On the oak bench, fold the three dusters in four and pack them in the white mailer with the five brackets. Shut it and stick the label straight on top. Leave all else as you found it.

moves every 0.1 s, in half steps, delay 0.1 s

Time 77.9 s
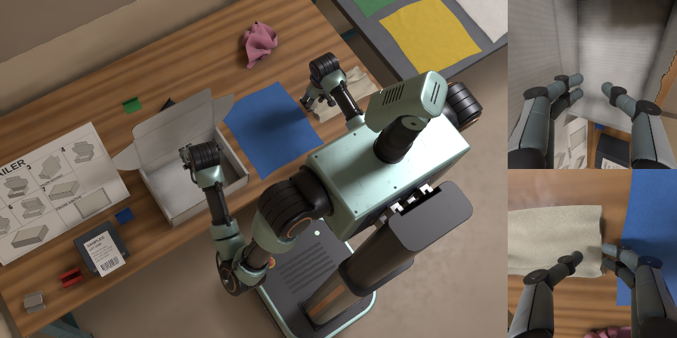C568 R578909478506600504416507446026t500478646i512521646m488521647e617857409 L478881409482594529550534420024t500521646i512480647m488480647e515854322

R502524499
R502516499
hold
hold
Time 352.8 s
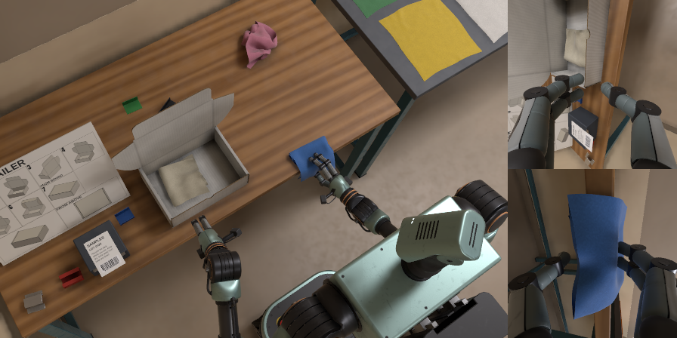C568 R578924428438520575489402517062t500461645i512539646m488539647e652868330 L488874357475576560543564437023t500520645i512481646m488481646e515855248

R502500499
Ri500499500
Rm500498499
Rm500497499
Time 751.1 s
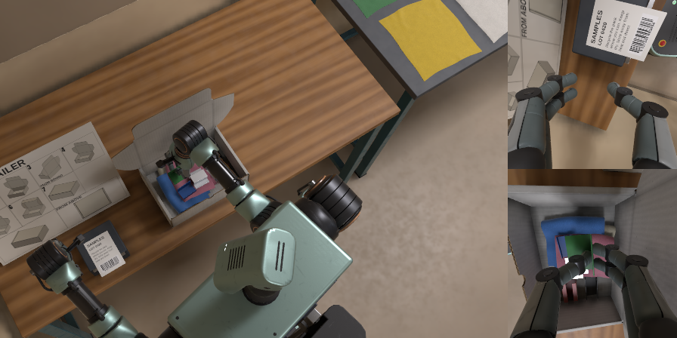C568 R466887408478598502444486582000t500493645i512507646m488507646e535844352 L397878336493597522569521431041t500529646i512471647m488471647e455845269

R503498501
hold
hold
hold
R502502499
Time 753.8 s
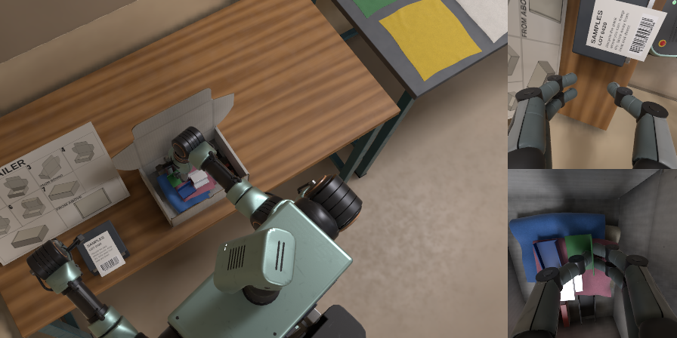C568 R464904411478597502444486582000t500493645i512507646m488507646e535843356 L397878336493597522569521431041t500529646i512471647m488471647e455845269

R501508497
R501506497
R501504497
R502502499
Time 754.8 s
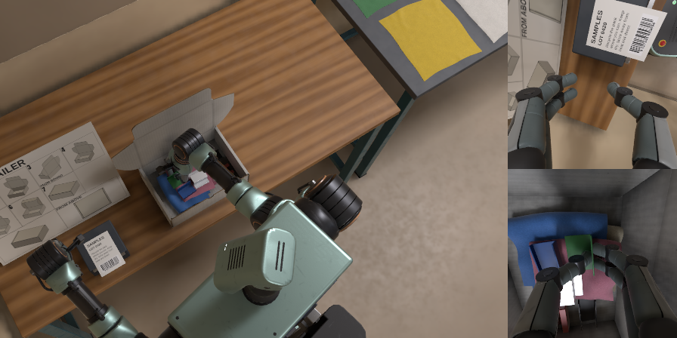C568 R464906411478597502444486582000t500493645i512507646m488507646e535843356 L397878336493597522569521431041t500529646i512471647m488471647e455845269

Rt500491500i500509500m500508500
Rt500490501i500509501m500509501
hold
Rt500497501i500503501
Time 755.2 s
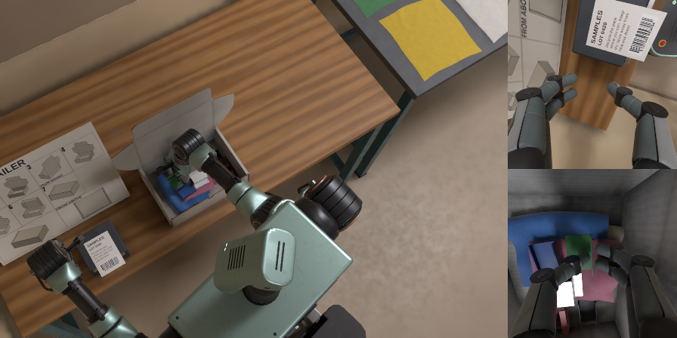C568 R464907411478597502444486582013t500484645i512515646m488514646e535843356 L397878336493597522569521431041t500529646i512471647m488471647e455845269

Rm500502500
R501492497
R501482497
R501468497
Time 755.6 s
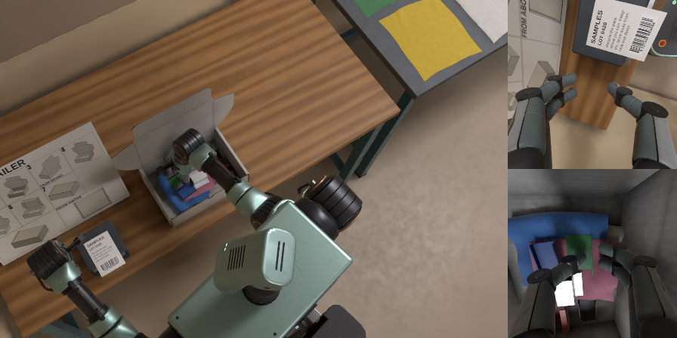C568 R464905411477597502444486582017t500483646i512516647m488516646e535843355 L397878336493597522569521431041t500529646i512471647m488471647e455845269

R505458496
R515450489505500503500
R527448481510498505500
R534450476511498509500
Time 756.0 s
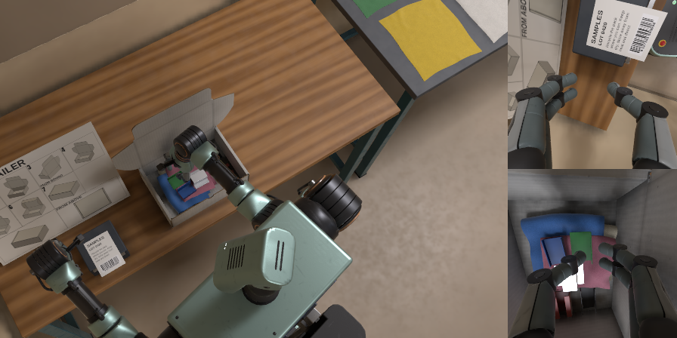C568 R466897410476597504444483581017t500483646i512516647m488516646e536844353 L397878336493597522569521431041t500529646i512471647m488471647e455845269

R539450477511500509500
R539450479511500507500
R540454481511500507500
R539458483511500507500
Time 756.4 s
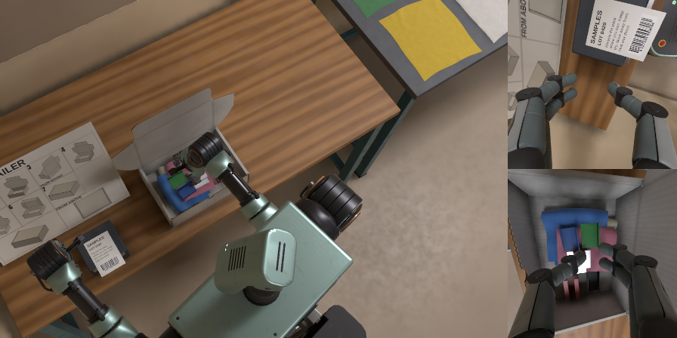C568 R473886406471595512445473579017t500483646i512516647m488516646e544847344 L397878336493597522569521431041t500529646i512471647m488471647e455845269

R535464484508500506500
R524474490505500503500
R517484494503500501500
hold
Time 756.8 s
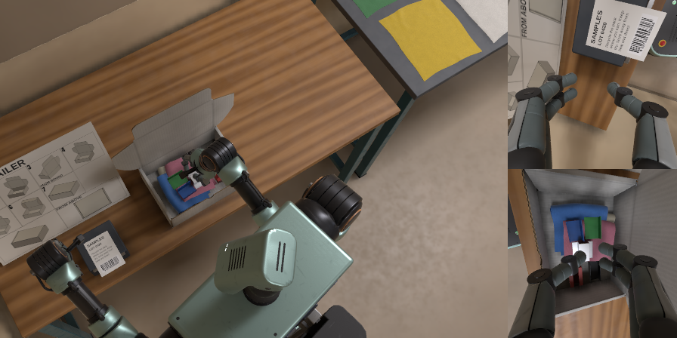C568 R480880403467593517446467577017t500483646i512516647m488516646e551848338 L397878336493597522569521431041t500529646i512471647m488471647e455845269

hold
hold
R501498497 B499496496
B495485486
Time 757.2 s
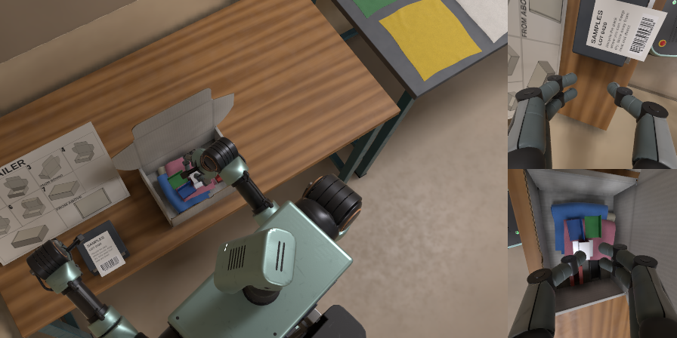C568 R480879403467593517446467577017t500483646i512516647m488516646e552848338 L397878336493597522569521431041t500529646i512471647m488471647e455845269

B490469473
B485456462
B483449456
B483449455
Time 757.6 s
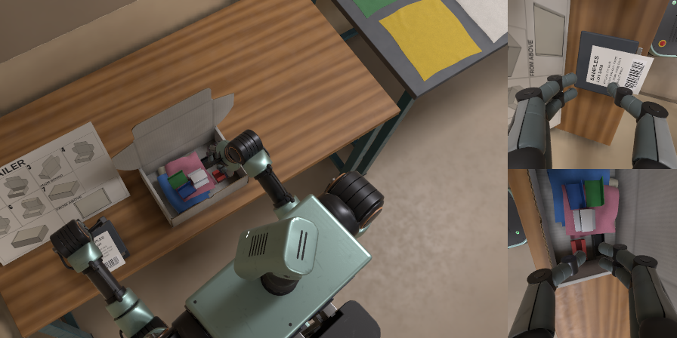C568 R507879415469593521454467583017t500483646i512516647m488516646e573848343 L418878357495597523562521424041t500529646i512471647m488471647e469845285

B485456461
B490470473
R487496492502500499500 B495486487
hold
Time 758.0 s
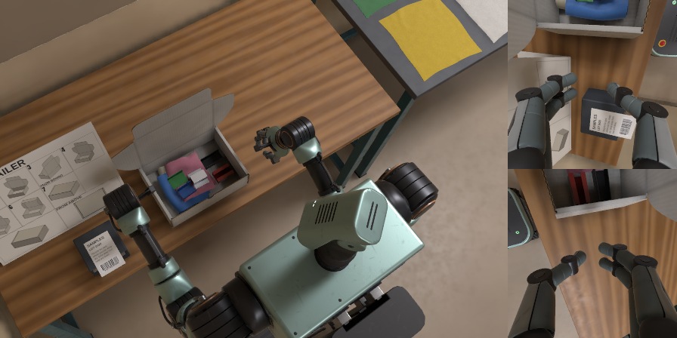C568 R533879423470593523462466586017t500483646i512516647m488516646e590848345 L439878373496597523555521419041t500529646i512471647m488471647e482845296

hold
hold
hold
hold
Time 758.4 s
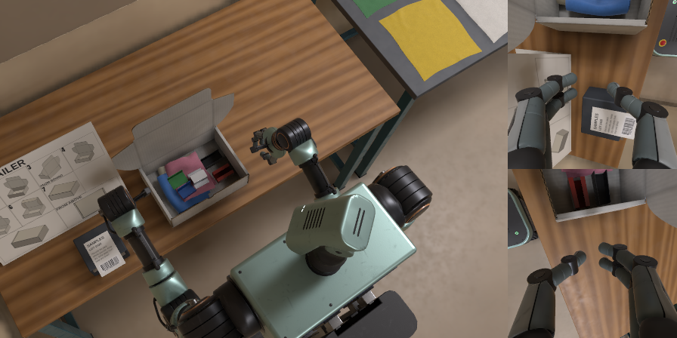C568 R530879422471593523461466586017t500483646i512516647m488516646e589848345 L436879372497597523555521419041t500529646i512471647m488471647e481845296

hold
hold
R497498497
hold
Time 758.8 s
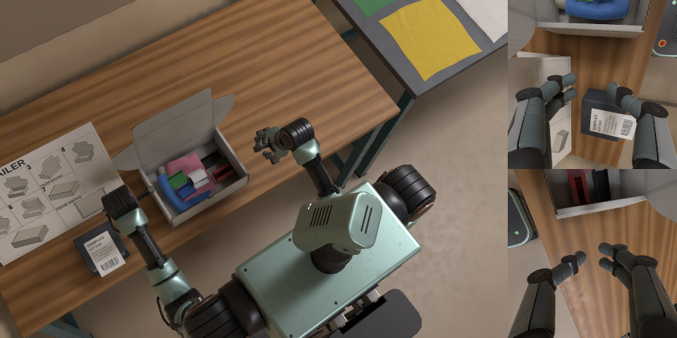C568 R531879423471593523462466586017t500483646i512516647m488516646e590848345 L437878372497597523555521419041t500529646i512471647m488471647e482845296

hold
R499496498501498502500t500493500i500507500m500507500 L502496499502500499500t500507500i500493500m500493500
R494494496499496504500t500484500i500516500m500515500 L500492500504502499500t500516500i500485500m500485500
R484488495499494509500t500477500i500523500m500523500 L494488502508502498500t500523500i500477500m500478500
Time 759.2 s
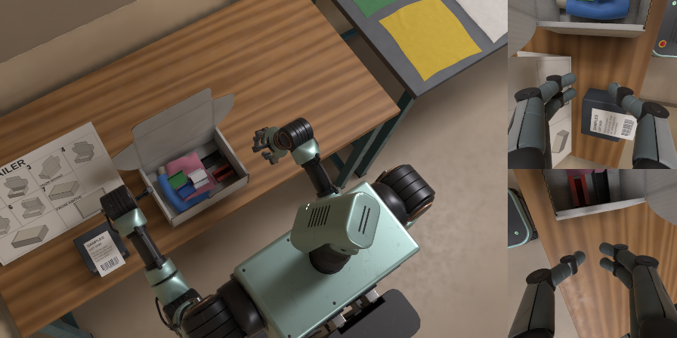C568 R531879422470592523461466586023t500479646i512519647m488520646e590848345 L437878372498597524555521419047t500532646i512468647m488468647e481845295

R475484494500490513500t500474500i500526500m500527500 L490484503513504496500t500525500i500474500m500474500
R466480492501486516500t500473500i500528500m500528500 L489482504518504496500t500526500i500476500m500473500
R461478492499486517500t500475500i500528500m500528500 L489480506520506496500t500524499i500476499m500480500
R458476493500484519500t500472499i500528499m500528500 L487476506519506494500t500517499m500486499
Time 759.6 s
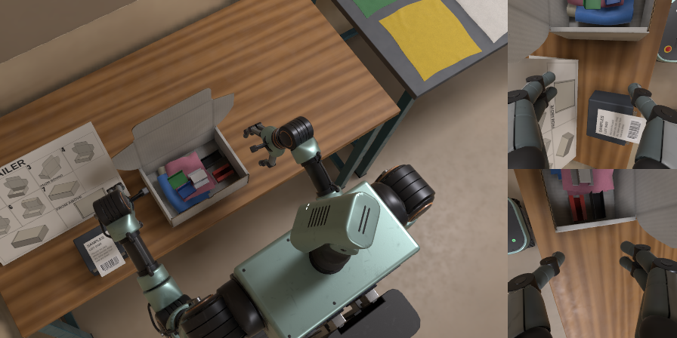C568 R524876421460589520458462582085t500448646i512550648m488551647e590848345 L435875374501594533554528420108t500563646i512439648m488437648e477844292

R458476493500484519500t500481499 L487476506519506494500t500507499m500492499
R456478493498484520500t500490499 L487478506519506494500t500502500
R456478495498486520500t500496499 L487478506519506494500
R454478496497486518500t500499500 L487478506519506494500
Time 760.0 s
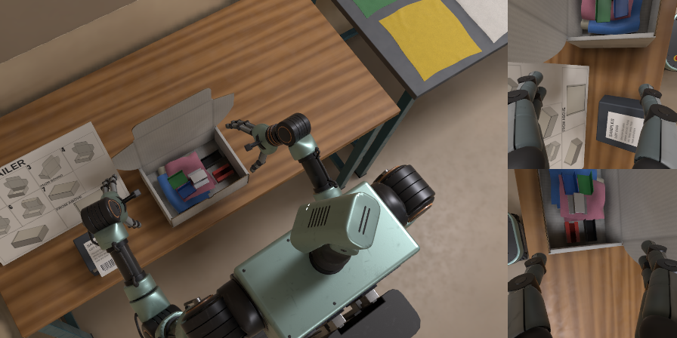C568 R513871420445582514454456577126t500426646i512574646m488574647e587847348 L432870376508588547551537422126t500575645i512426646m488426647e468842284

R453476497497486518500t500499500 L487478506520506496500
R449476498497486516500 L487480506520506496500
R449478500497486516500 L487480506517504494500
R454480500497488516500 L489480506517504494500
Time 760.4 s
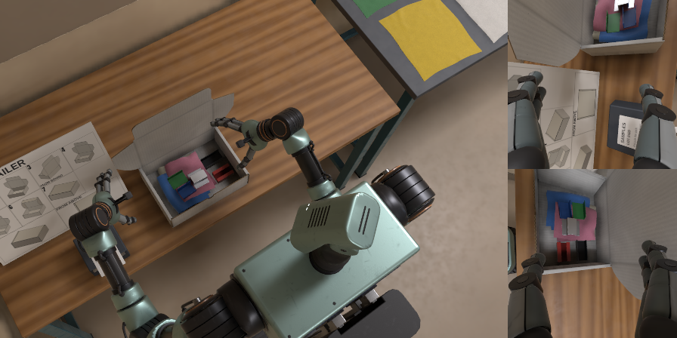C568 R502866419434575506452452573126t500425645i512574646m488574647e582847353 L429866378513581558550545426126t500575646i512426646m488426647e462839279

R460482500496488514500 L491482505516504497500
R472486499497492509500 L494488502511504496500
R483490499500496506500 L498492501506502498500
R494494500 L500494500
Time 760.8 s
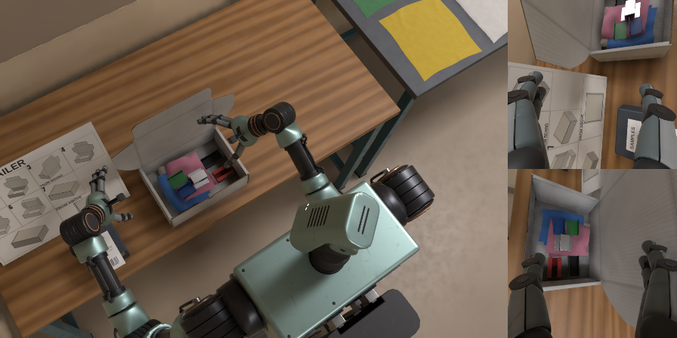C568 R495863420429570500451450571126t500425645i512574646m488574647e579846356 L427863379516575564549550429126t500575646i512426646m488426647e459838276

hold
hold
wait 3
L504498501
hold
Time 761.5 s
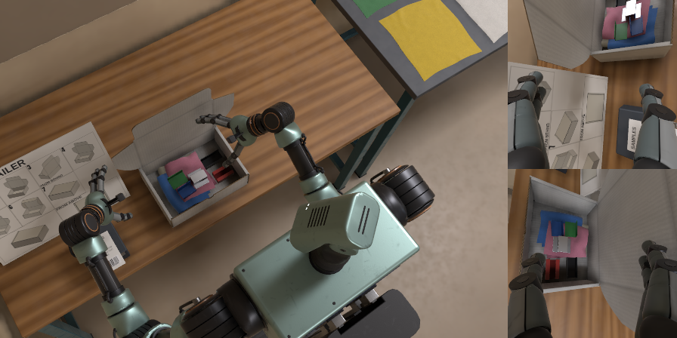C568 R495863420429570500451450571126t500425645i512574646m488574647e579846356 L427863379516575564549550429126t500575646i512426646m488426647e459838276

hold
hold
R502498499t500509500i500491500m500491500 L501496502t500492500i500509500m500508500
R500498500t500512500i500488500m500488500 L499494504t500488500i500513500m500512500
R499498503t500511500i500488500m500490499 L495490510499502498500t500489500i500512500m500511500
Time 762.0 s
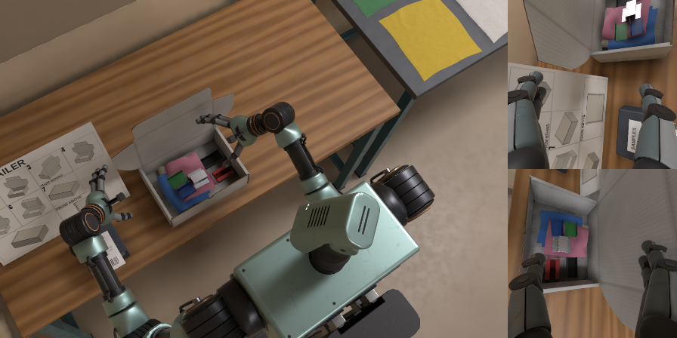C568 R495863420429570500451450571126t500427646i512572647m488572647e579846356 L427863379516575564549550429126t500573646i512428647m488428647e460838277

R499496504498500501500t500509500i500489500m500491499 L490486516497502497500t500491500i500511500m500511500
R500496506t500507500i500489500m500490500 L488484521494502496500t500493500i500511500m500511500
R498496507t500506500i500489500m500489500 L488484521494502496500t500494500i500511500m500511500
R498496507t500506500i500489500m500489500 L490486520495502497500t500494500i500511500m500511500
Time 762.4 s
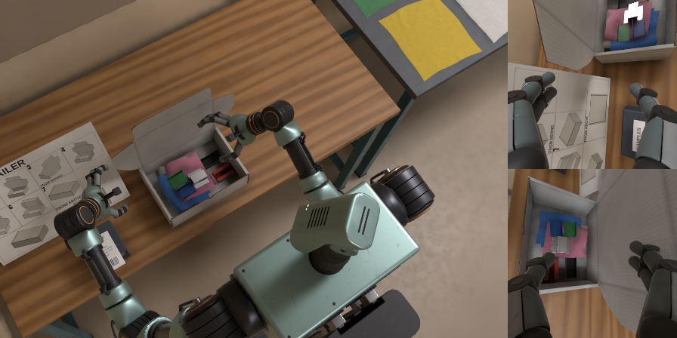C568 R494863421429570500451450572100t500441646i512556647m488558647e578845357 L425861382519576562550547427099t500560646i512444647m488443647e458837283

R497494505t500506500i500490500m500489500 L490486520495500497500t500493500i500505500m500510500
R497494505501500502500t500507500i500495500m500496500 L491488518494500496500t500493500i500505500m500504500
R497496505t500508500i500497500m500496500 L493492517494502496500t500492500i500504500m500504500
R498496507i500500499m500500499 L492492515492502496500t500497500i500501500m500501500
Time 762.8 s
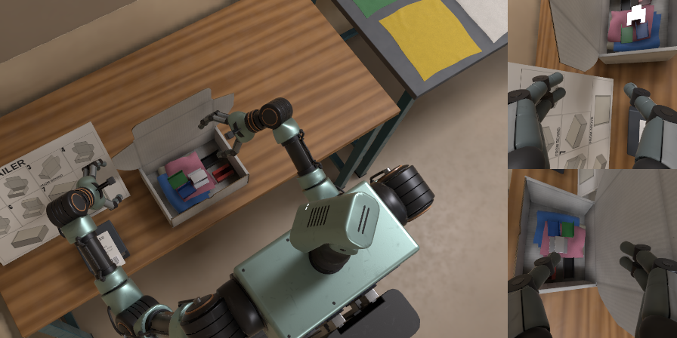C568 R493862422428570500451450572081t500448646i512545647m488546647e578845359 L423859387522578559550543425081t500552646i512453647m488455647e456835290

R498496507t500501500i500495500m500496500 L494494515493502498500i500504500m500505500
R498494507t500500499i500499500m500498500 L496496514495502497500t500500499i500502500m500501500
R499494504t500503499 L499498515494500496500t500496500
R499494504500502500500i500498500m500497500 L501498516492500496500t500499500m500500499
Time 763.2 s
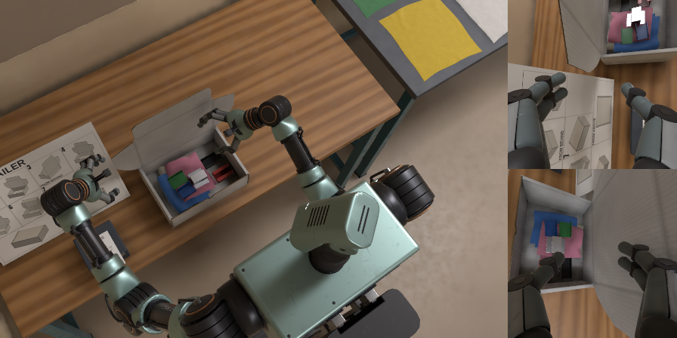C568 R492862424428570500451450572074t500452646i512542647m488543647e577845361 L421858390525580555550538422074t500549646i512457647m488458647e454833297

R497496505t500509500i500493500m500492500 L508500518492500496500t500493500i500506500m500505500
R498496507t500501500i500501500m500501500 L513504519492500496500t500498500i500500499m500499500
R498496507m500502500 L516506518492500494500t500495500i500503500m500503500
R498496507499500503500m500504500 L518506517494500496500t500501500i500497500m500498500
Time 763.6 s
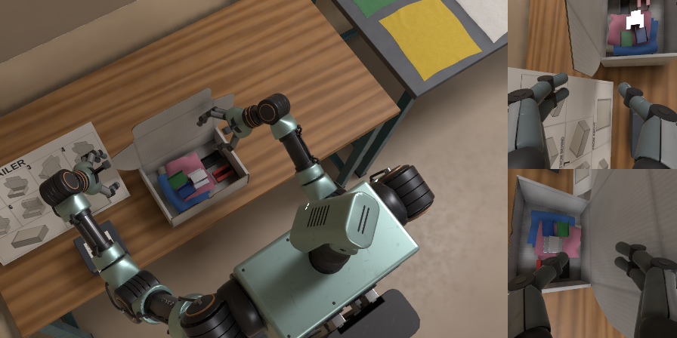C568 R491861425428570501452450572064t500458645i512539647m488539647e576844362 L422859394527582550551532420067t500544646i512460647m488459647e455831304

R497494505t500499500 L519506513495500497500
R497494505 L517508507m500498500
R497496505 L518510505497500499500
R499496504 L518512503
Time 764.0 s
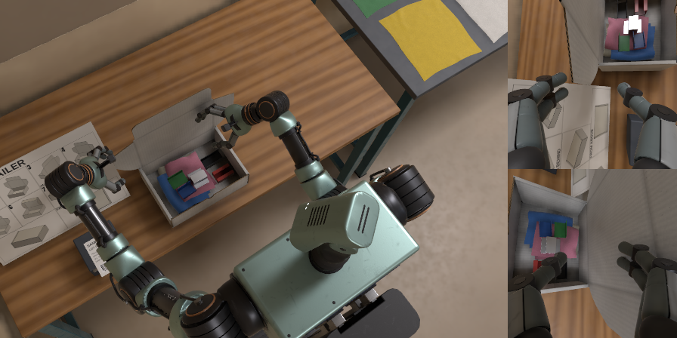C568 R490861427428569500453450572070t500456645i512543647m488543647e576844364 L426861397529583547552527419070t500544646i512457647m488458647e458830309

R499496504 L517510501
L515506499
R501498502500502500500 L510504499
hold
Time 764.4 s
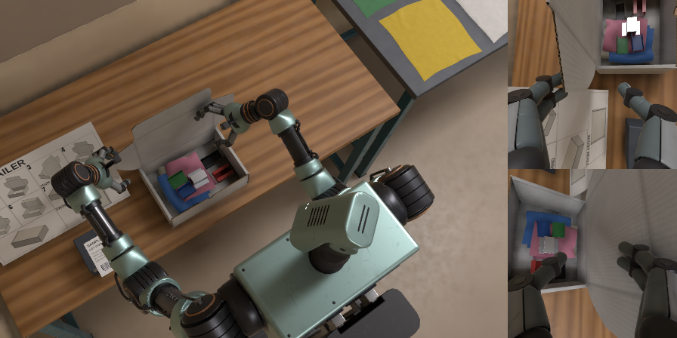C568 R490860428428569500452450572070t500456645i512543647m488543647e575843365 L428863397530583546552527419070t500544646i512457647m488458647e459832309

hold
hold
L504498499
L505498496499500498500
L506498494
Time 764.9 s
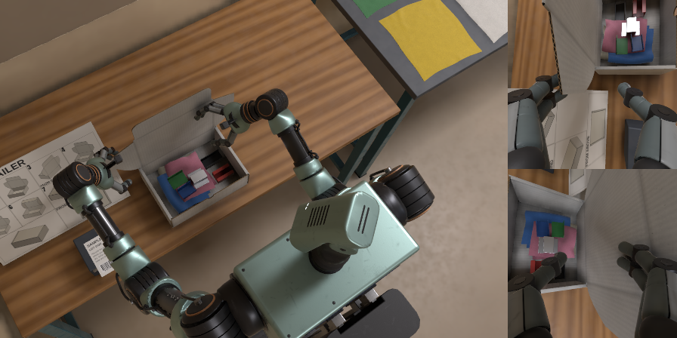C568 R490860428428569501453450573070t500456645i512543647m488543647e575843365 L429864397530583546552526419070t500544646i512457647m488458647e460832309

L505498490
L506498487498498501500
L508498487
L509498489
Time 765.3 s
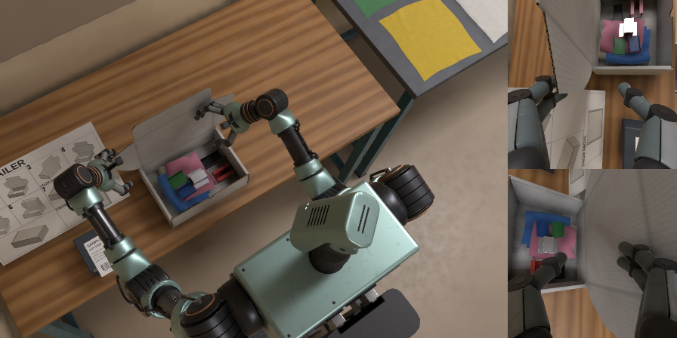C568 R490860428428569501453450573070t500456645i512543647m488543647e575843365 L430864395530584546553525419071t500544646i512456647m488458647e460833307

L509498489
L509498489i500502500
L509498489i500503500
Rm500501500 L511498488
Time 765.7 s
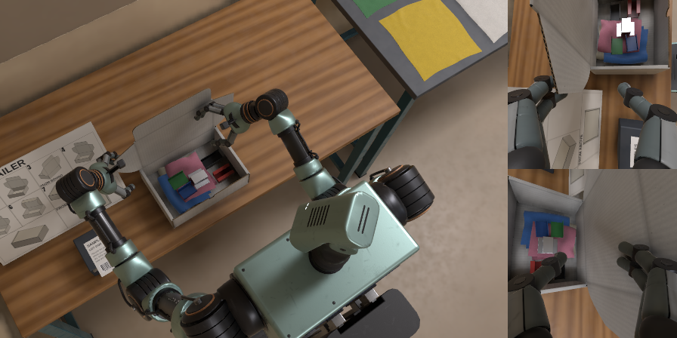C568 R490860428428569501453450573070t500456645i512543647m488542647e575843365 L432864393530584546553525419071t500544646i512455647m488458647e461834305

L511496490
L511498490i500504500
L511498490
L511498490
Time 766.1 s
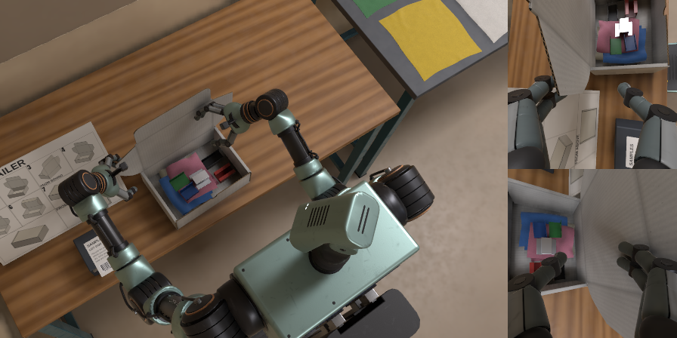C568 R490860428428569501453450573070t500456645i512543647m488542647e575843365 L433864392530584546553525419071t500544646i512456647m488458647e462835303

L510498492i500503500
Rm500502500 L512498492
L513498494
L513498494
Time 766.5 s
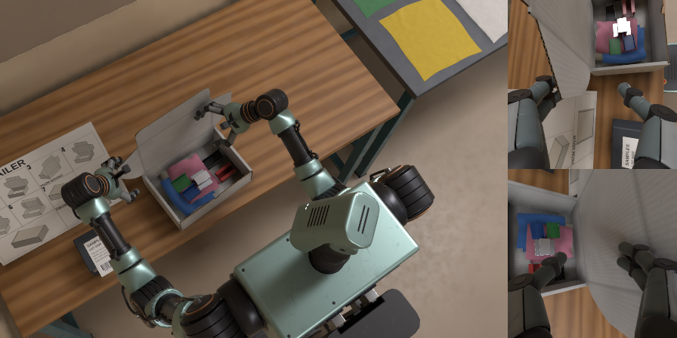C568 R490860428428569501453450573070t500456645i512543647m488543647e575843365 L435864390530584546553525419070t500544646i512457647m488458647e463836302

L513498494
L515498493
L515498493
L513498496
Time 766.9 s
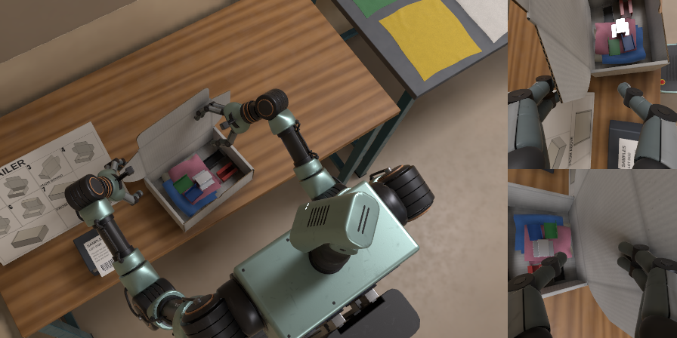C568 R490860428428569501453450573070t500456645i512543647m488543647e575843365 L438864389530584546553525419070t500544646i512457647m488458647e465838300

Rm500501499 L513498496
L514498498
L514498498
L516496497
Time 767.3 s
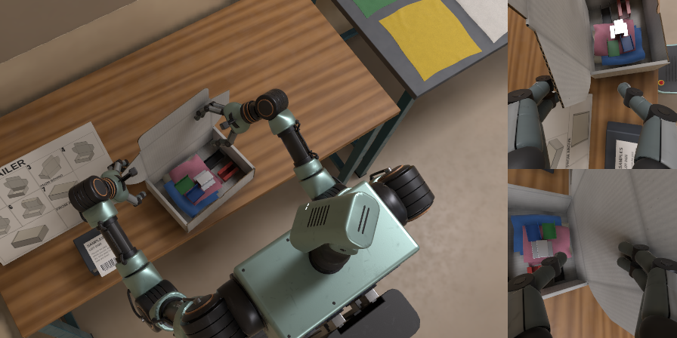C568 R490860428428569501453450573070t500456645i512543647m488543646e575843365 L440864388530584546553525419070t500544646i512457647m488458647e466839299

Rm500502500 L516498497
L516498497
Rm500502501 L512498498
L510498499
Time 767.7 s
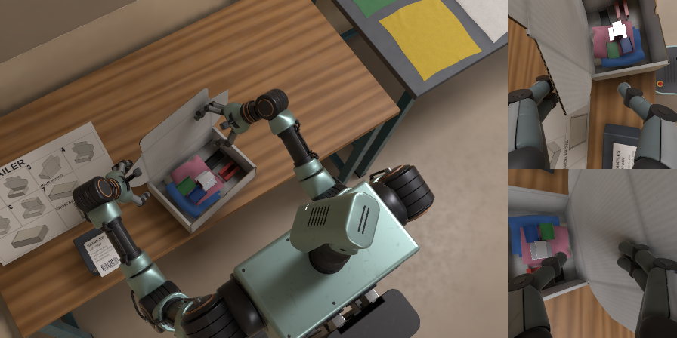C568 R490860428428569501453450573071t500456645i512543647m488543646e575843365 L442864388530584546553525419070t500544646i512458647m488458647e468840299

Li500501500
Rm500501500
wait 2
R508496499t500505500i500495500m500496500 Lt500495500i500501500m500505500
R515494501497498499500t500512500i500488500m500488500 L502496499499500498500t500488500i500501500m500512500
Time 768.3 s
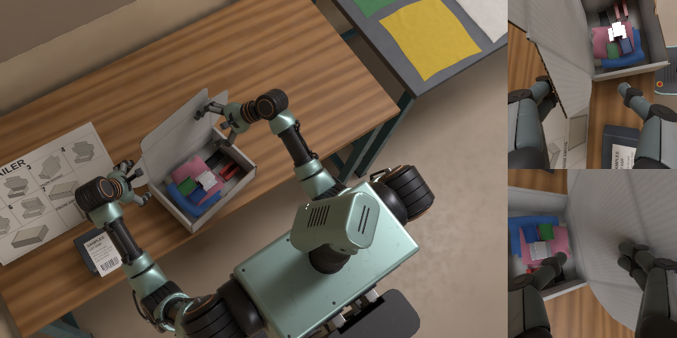C568 R490860428428569501453450573070t500456645i512543647m488543647e575843365 L443864388530584546553525419070t500544646i512457647m488458647e469840299

R527490504494496496500t500512500i500488500m500488500 L500496500497498497500i500500499m500512500
R537488509494496494500t500512500i500488500m500488500 L497496503497496497500t500488500i500499500m500512500
R543484515494496494500t500512500i500488500m500488500 L495496504497496497500t500487500i500499500m500512500
R546482519491496492500t500502500i500499500m500499500 L495494504496496495500t500497499i500504500m500502499
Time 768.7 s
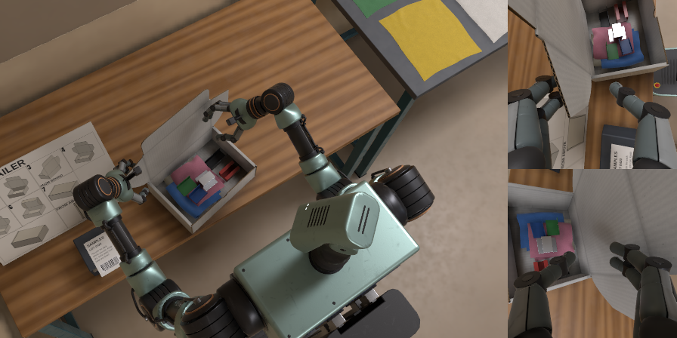C568 R496859430430571497450454573044t500470645i512530647m488531647e579843369 L442863389531584545555523420050t500531646i512457646m488470647e468839300

R545480521491494492500t500505499i500496499m500496499 L496494501496494495500t500496498i500509500m500503499
R541480522491494492500t500503500i500496500m500496500 L497494503496494495500t500489496i500517499m500509498
R538480525491494490500t500505500 L495496504496496495500t500485495i500516498m500512497
R533478531488494489500i500496500m500496500 L495496504496496495500t500500501i500501500m500501500
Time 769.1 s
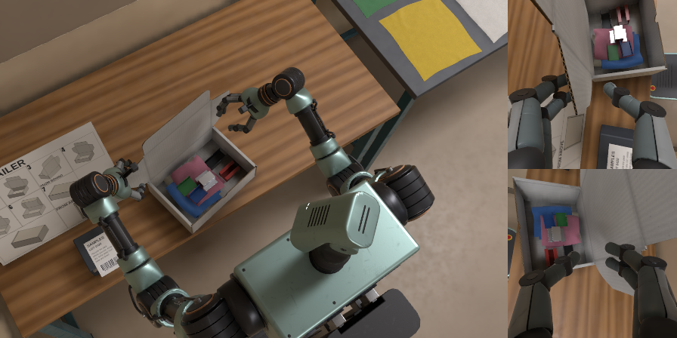C568 R506854435435575489444463574031t500476645i512523647m488524647e586840381 L441863390533584543559518421026t500518642i512471646m488480645e466837303

R530474541488492489500t500504499i500497499m500497499 L496496501496494495500t500504503i500503501m500496501
R528472546487492487500t500509497i500493498m500493498 L496494501496494495500i500502501
R521472550487492487500t500502500i500498500m500498500 L496496501496494495500m500497501
R515474552487494487500t500504499i500496499m500496499 L495496504496494495500i500505500
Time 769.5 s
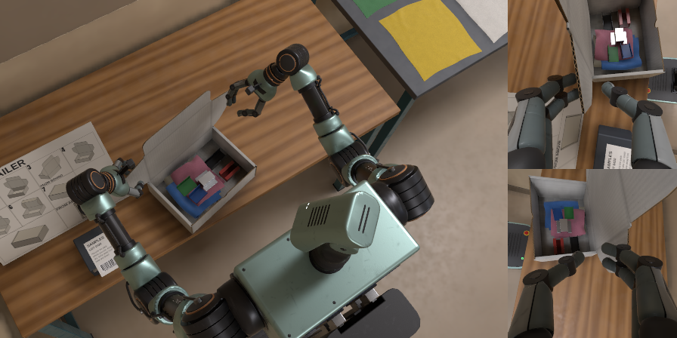C568 R511849445443579478437475574019t500483644i512518645m488519645e585831395 L440862391535584542563513423030t500522645i512474646m488476646e465836304

R503482547487494487500t500495502i500503501m500502501 L495496504498494494500i500504500
R494488546489494487500 L495494504498494494500i500504500
R480498542490494489500 L496496501498494494500t500494498i500503499m500504499
R472508537493494492500 L496496501498496494500t500501500i500502500m500503500
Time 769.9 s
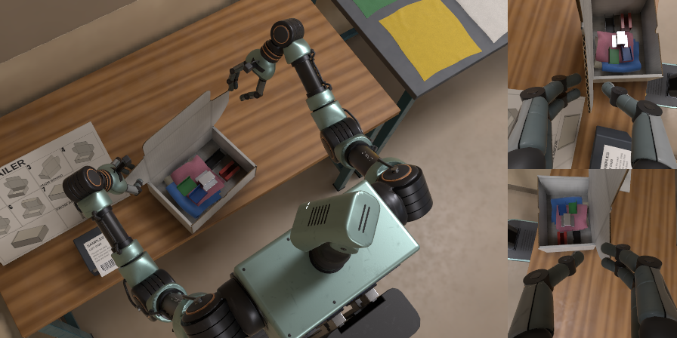C568 R511847454450581469433486573024t500479645i512520646m488520646e579823403 L439862392536583542566509425028t500522645i512478646m488476646e463835305

R468520530494494494500 L496496501496496495500t500497499i500502500
R470528525493494492500 L497496503496494495500t500503501i500500501
R475534508495496491500 L499496503498494494500
R480534492496500493500 L498496501498494494500
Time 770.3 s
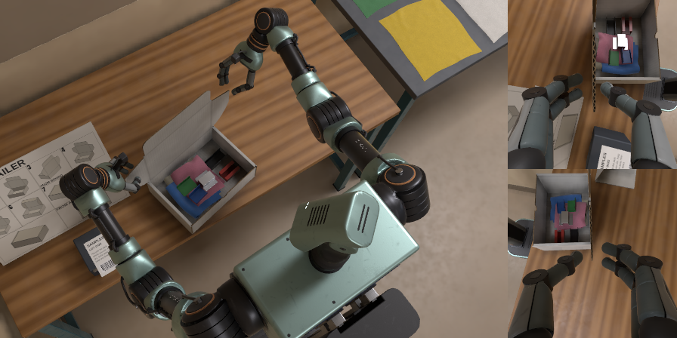C568 R504853460457581461429496570026t500478646i512521646m488521646e566806412 L438861393538583542569504428025t500521645i512479647m488479646e462834307

R484534482496500495500 L499496498498496494500
R485532480497500497500 L502496499498496494500
R488524483499502496500 L502498499499496496500
R492516488
